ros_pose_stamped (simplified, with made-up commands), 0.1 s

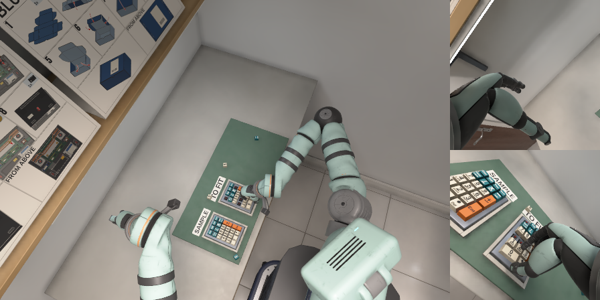R 362 -239 910, -16 0 -99, 99 -2 -16, 18, tips 13 18 105, 13 61 105, 6 37 62. L 567 70 1302, 0 0 -100, -100 0 0, 81, tips 13 10 103, 18 -89 104, 3 -90 105. Base. Camera 262 160 2113, 20 -41 -89, -92 -40 -3
right_pose: {position: {x: 0.3621, y: -0.2390, z: 0.9097}, orientation: {x: -0.710, y: -0.699, z: 0.059, w: 0.057}}
right_gripper: {position: 0.0178}
right_thumb: {thumb_x: 0.0125, thumb_y: 0.0185, thumb_z: 0.1048}
right_index: {index_x: 0.0132, index_y: 0.0608, index_z: 0.1054}
right_middle: {middle_x: 0.0057, middle_y: 0.0370, middle_z: 0.0616}
left_pose: {position: {x: 0.5669, y: 0.0704, z: 1.3019}, orientation: {x: -0.707, y: 0.707, z: 0.000, w: 0.002}}
left_gripper: {position: 0.0806}
left_thumb: {thumb_x: 0.0127, thumb_y: 0.0103, thumb_z: 0.1033}
left_index: {index_x: 0.0178, index_y: -0.0890, index_z: 0.1043}
left_middle: {middle_x: 0.0034, middle_y: -0.0895, middle_z: 0.1052}
base: {forward: 0.0000, left: 0.0000, turn_left: 0.000}

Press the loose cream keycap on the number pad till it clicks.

right_pose: {position: {x: 0.3607, y: -0.2389, z: 0.9083}, orientation: {x: -0.710, y: -0.700, z: 0.058, w: 0.058}}
right_gripper: {position: 0.0181}
right_thumb: {thumb_x: 0.0127, thumb_y: 0.0185, thumb_z: 0.1048}
right_index: {index_x: 0.0132, index_y: 0.0604, index_z: 0.1053}
right_middle: {middle_x: 0.0057, middle_y: 0.0370, middle_z: 0.0622}
left_pose: {position: {x: 0.5674, y: 0.0702, z: 1.3017}, orientation: {x: -0.707, y: 0.707, z: 0.000, w: 0.002}}
base: {forward: -0.0001, left: 0.0000, turn_left: 0.000}
